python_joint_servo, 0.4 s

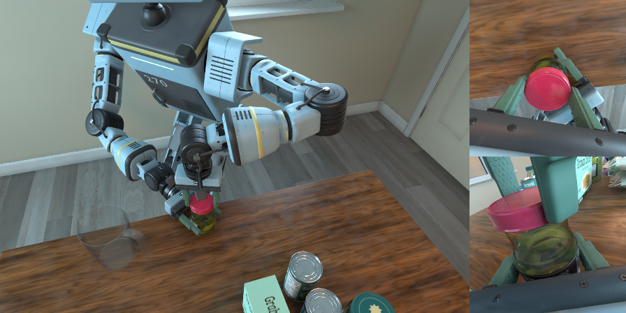R joints 75 -13 -84 68 -144 8 8, 418 346 42, 20 96 -20, 98 -21 -1, 73. L joints -44 110 67 124 91 -81 78, 415 331 119, -1 0 -100, 42 -91 0, 65. Torso joints 373. Camera 825 647 777, -64 -34 -69, -48 88 1
right.servo_j([1.302, -0.221, -1.470, 1.178, -2.507, 0.145, 0.139])
right.gripper.move(0.073)
left.servo_j([-0.760, 1.926, 1.173, 2.159, 1.595, -1.420, 1.356])
left.gripper.move(0.065)
torso.move(0.373)

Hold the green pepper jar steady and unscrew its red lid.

right.servo_j([1.303, -0.221, -1.469, 1.179, -2.507, 0.148, 0.139])
right.gripper.move(0.063)
left.servo_j([-0.691, 1.783, 1.239, 2.168, 1.653, -1.552, 1.409])
left.gripper.move(0.056)
